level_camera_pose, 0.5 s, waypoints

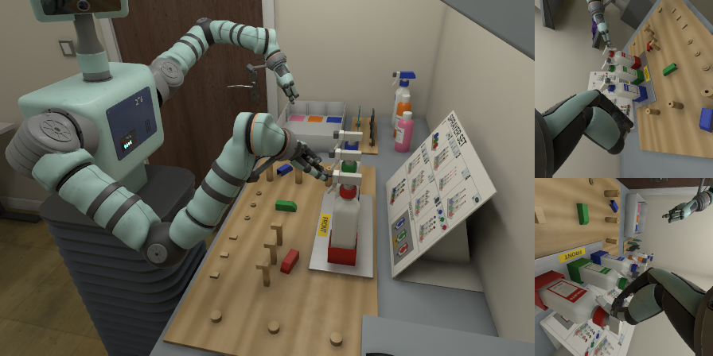R 99 399 659, 72 67 -17, 18 6 98, 6, tips 12 25 104, 13 50 105, 5 38 53. L 60 377 1080, 32 94 12, -36 0 93, 0, tips 18 -37 67, 14 -40 105, 5 -37 62. Base. Camera 647, -3 52 85, 100 5 0
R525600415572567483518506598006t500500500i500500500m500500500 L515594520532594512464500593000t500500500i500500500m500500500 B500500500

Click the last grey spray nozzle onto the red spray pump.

R529599414571568483518506598000t503519493i503482492
